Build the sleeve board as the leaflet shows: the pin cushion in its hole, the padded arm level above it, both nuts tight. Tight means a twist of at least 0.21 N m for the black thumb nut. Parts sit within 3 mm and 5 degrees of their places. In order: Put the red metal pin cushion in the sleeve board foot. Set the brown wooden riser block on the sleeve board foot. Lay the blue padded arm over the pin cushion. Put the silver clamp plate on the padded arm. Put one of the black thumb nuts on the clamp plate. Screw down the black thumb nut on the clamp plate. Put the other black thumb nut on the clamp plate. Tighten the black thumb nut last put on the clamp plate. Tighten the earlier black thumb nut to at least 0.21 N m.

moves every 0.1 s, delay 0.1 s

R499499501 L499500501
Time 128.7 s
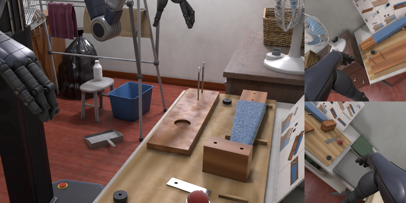C523 R446557380500600500598500478096t515488623i521606624m504606625r487607622l472604602e398549441 L517555547500600500402500521096t515512623i521394624m504394625r487393622l472396602e456565583

L497499507500500499500
L495498516499500498500
L492497528499500496500
L488497539499500495500
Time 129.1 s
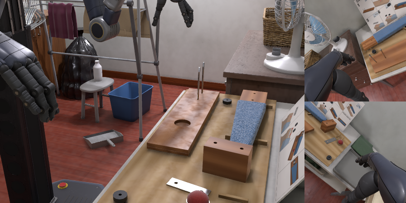C523 R446557380500600501598500478096t515488623i521606624m504606625r487607622l472604602e398549441 L516555551502600499402502521096t515512623i521394624m504394625r487393622l472396602e454566585

L486496547499500494500
L485496550498500493500
L485496551498500493500
L485496552499500494500
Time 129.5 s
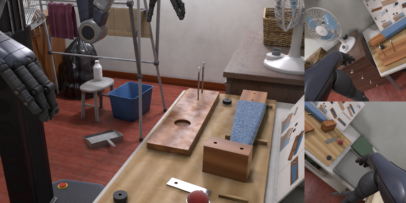C523 R446557380500600501598500478096t515488623i521606624m504606625r487607622l472604602e398548441 L510553573513599497403513521096t515512623i521394624m504394625r487393622l472396602e438570593

L485496552499500494500
L485496552499500493500
L484496552499500493500
L484496552499500493500
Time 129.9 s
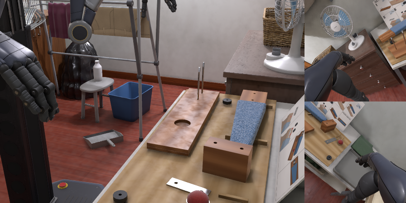C523 R446557380500600501598500478096t515488623i521606624m504606625r487607622l472604602e398548441 L505551593522597495405522521096t515512623i521394624m504394625r487393622l472396602e428570594

L486497549499500494500
L487497545499500494500
L490497536499500495500
L492498526499500497500
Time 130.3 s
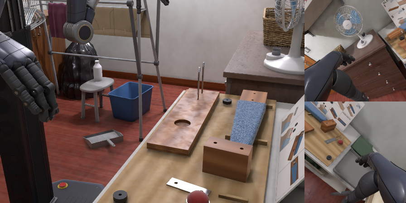C523 R446557380500600501598500478096t515488623i521606624m504606625r487607622l472604602e398548441 L499550613531595494407532520096t515512623i521394624m504394625r487393622l472396602e427570592

L495499515
L498500507
L499500502500500500500
hold
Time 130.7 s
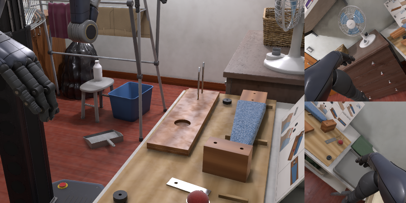C523 R446557380500600500598500478096t515488623i521606624m504606625r487607622l472604602e398548441 L498549618533594493408534520096t515512623i521394624m504394625r487393622l472396602e431570593

hold
B504503497
B513511490
B525521481
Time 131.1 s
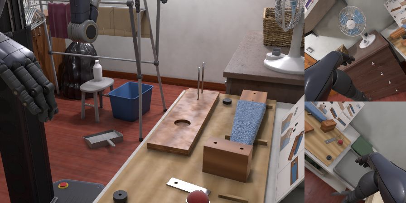C523 R446557380501600501597500478096t515488623i521606624m504606625r487607622l472604602e399548441 L499549618533594493408534521096t515512623i521394624m504394625r487393622l472396602e432570593

B534529474
B540534470
B541534470
R500500500 B537531473
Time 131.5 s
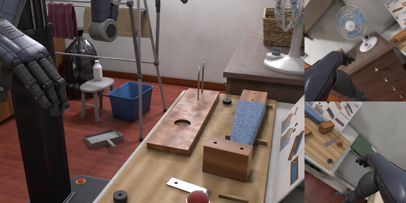C523 R452557388500600500595500469096t515488623i521606624m504606625r487607622l472604602e410549452 L526550620532594490410534529096t515512623i521394624m504394625r487393622l472396602e457570600

B529524478
B517514486
hold
hold
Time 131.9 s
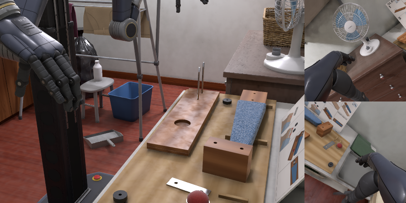C523 R455557390500600500594500465096t515488623i521606624m504606625r487607622l472604602e415549457 L539550619531594488412533533096t515512623i521394624m504394625r487393622l472396602e469570602

hold
hold
hold
hold
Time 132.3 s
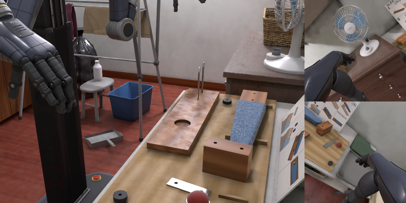C523 R453557389500600501594500465096t515488623i521606624m504606625r487607622l472604602e415548457 L538549618532594488412534533096t515512623i521394624m504394625r487393622l472396602e469570602

hold
hold
hold
hold
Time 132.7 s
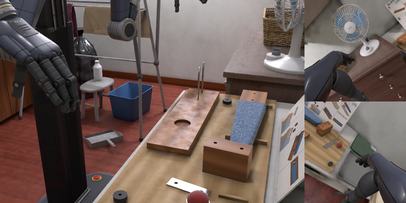C523 R454557389500600500594500465096t515488623i521606624m504606625r487607622l472604602e415548457 L538549618532594488412534533096t515512623i521394624m504394625r487393622l472396602e469570602

R500501501 L500502501
R501506501e500507500 L500508501e500507500
R500514502e500516500 L500515502e502516500
R499519502e500521500 L499520501e502521501
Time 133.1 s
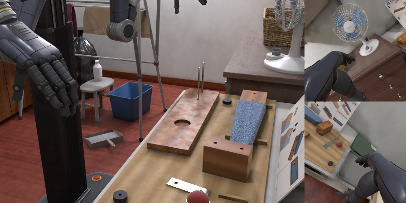C523 R454561390500600500594500465096t515488623i521606624m504606625r487607622l472604602e415552457 L538553618532594488412534533096t515512623i521394624m504394625r487393622l472396602e468573602

R499518501e500520499 L499519501e502521501
R499513501e500514499 L499514501e502515501
hold
hold
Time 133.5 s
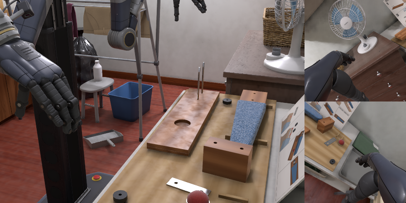C523 R454567389500600501594500465096t515488623i521606624m504606625r487607622l472604602e415558457 L538559618532594488412534533096t515512623i521394624m504394625r487393622l472396602e469580602

hold
hold
hold
R507496501t500505501i500496501m500495500r500495500l500497502
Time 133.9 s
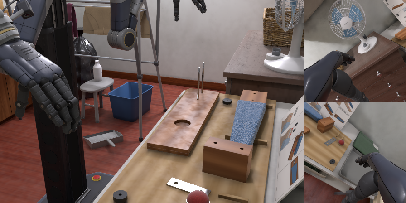C523 R454566389500600500594500465096t515488623i521606624m504606625r487607622l472604602e415558457 L538559618532594488412534533096t515512623i521394624m504394625r487393622l472396602e469580602

R516494501t500512501i500488501m500488500r500488500l500491505
R528501501500503500500t500511501i500487501m500488500r500488500
R539511501500507500500t500513500i500489500m500488500r500488500l501491504
R547518501499508500500t500504501i500499500m500499500r500494500
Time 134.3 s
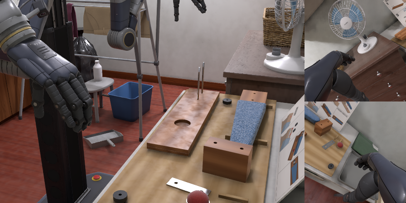C523 R463567389500600501592500462079t515499624i521593626m504595625r488595622l472596607e418558456 L538559618532594488412534533096t515512623i521394624m504394625r487393622l472396602e468580602

R551521500499508500500t501520500i500491501m500495500r500494500l501494502
R552523501499508500500t500504500i500496500m500495500l500497501
R552524501499508500500t500500499i500498499m500495500l500497501
R551525501499508500500t500500499i500501499
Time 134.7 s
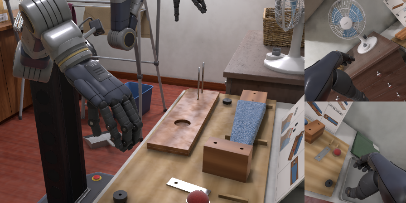C523 R485577389500600500587501451060t515512625i521586626m504588625r488588622l473590609e427561458 L538559618532594488412534533096t515512623i521394624m504394625r487393622l472396602e468580602

R551524500499508499500t500497500m500499500e520500499
R551524500499508499500i500499500
R550525500499508500500
R545524501499507500500
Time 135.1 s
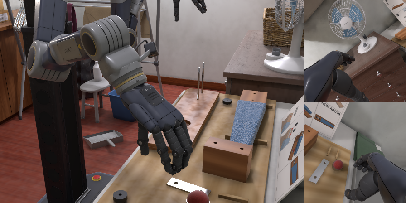C523 R508588389500600500581501441064t515508625i521587625m504587625r488587622l473589609e436561458 L538559618532594488412534533096t515512623i521394624m504394625r487393622l472396602e469580602

R537522501499506499500
R524518500
R513514500
R504507500
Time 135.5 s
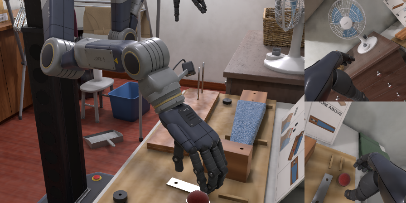C523 R522597389500600500576500435064t515507625i521586625m504587625r488587622l473589609e446559457 L538559618532594488412534533096t515512623i521394624m504394625r487393622l472396602e469580602

R500502501
hold
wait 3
R499498501
hold
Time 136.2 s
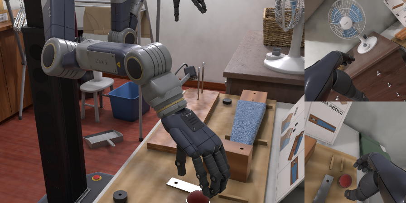C523 R523599389500600500576500435064t515507625i521586625m504587625r488587622l473589609e446559457 L538559618532594488412534533096t515512623i521394624m504394625r487393622l472396602e469580602

hold
hold
R499506501
R499514501
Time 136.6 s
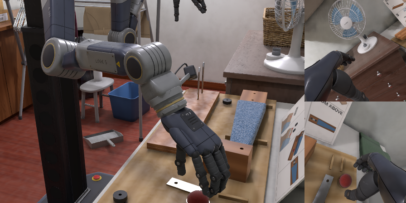C523 R523599389500600500576500435064t515507625i521586625m504587625r488587622l473589609e446560458 L538559618532594488412534533096t515512623i521394624m504394625r487393622l472396602e469580602

R499521502501501501500
R499523501
R499520501500500500500
R499514501
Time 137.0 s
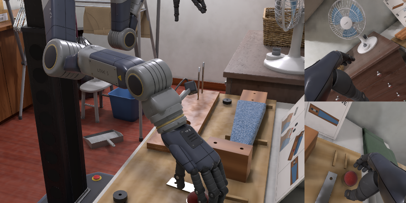C523 R522608389499600501576501435064t515507625i521586625m504587625r488587622l473589609e447560459 L538559618532594488412534533096t515512623i521394624m504394625r487393622l472396602e469580602

R500507501
hold
hold
hold
Rt500504500i500495500m500495500r500495500l500496500
